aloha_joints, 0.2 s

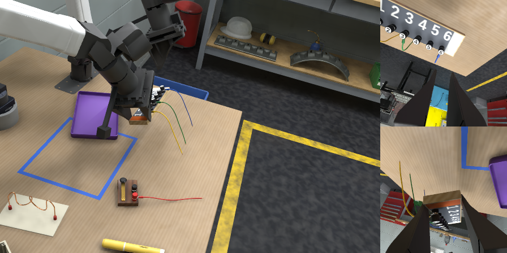R joints 53 20 93 30 83 -45, 356 82 99, 26 56 -79, -93 -7 -36, 49. L joints 14 -15 108 58 97 28, 335 231 176, 50 0 -87, -24 96 -14, 22. Camera 615 -600 654, -15 78 -60, 93 32 18
[0.246, -0.267, 1.878, 1.019, 1.694, 0.490, 0.29, 0.931, 0.341, 1.627, 0.522, 1.443, -0.783, 0.66]

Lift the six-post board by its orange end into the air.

[0.307, -0.226, 1.845, 1.030, 1.763, 0.422, 0.29, 0.944, 0.306, 1.640, 0.509, 1.477, -0.838, 0.52]
